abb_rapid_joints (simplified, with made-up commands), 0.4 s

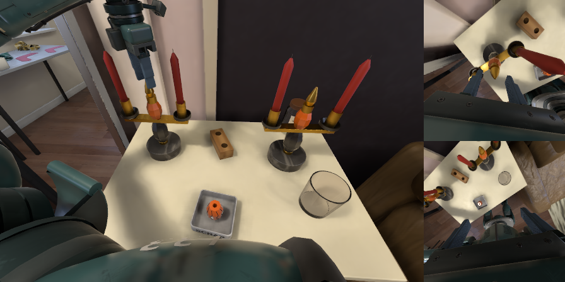R joints 157 7 -115 65 155 -110 53, 351 -34 492, 0 0 -100, 0 -100 0, 110. L joints 125 69 -102 101 -74 107 9, 410 370 259, 1 -1 -100, -41 -91 0, 50. Torso joints 493. Base. Head 26 45. Camera 103 36 456, 64 31 -70, 43 -90 0
T_ROB_R: MoveAbsJ [157.0,7.3,-115.3,64.6,154.6,-109.7,53.3], v10, fine, tool0;
T_ROB_R: g_MoveTo 110.0;
T_ROB_L: MoveAbsJ [124.9,68.9,-102.2,101.0,-73.8,106.8,8.9], v10, fine, tool0;
T_ROB_L: g_MoveTo 50.2;
Set_torso [493.2];
Set_base [0.0,0.0,0.0];
Set_head [25.8,44.7];

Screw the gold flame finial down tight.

T_ROB_R: MoveAbsJ [157.1,7.4,-115.3,64.8,154.7,-109.7,53.4], v10, fine, tool0;
T_ROB_L: MoveAbsJ [140.8,63.0,-108.7,93.2,-65.3,115.4,7.8], v300, fine, tool0;
Set_base [-0.2,0.0,0.0];
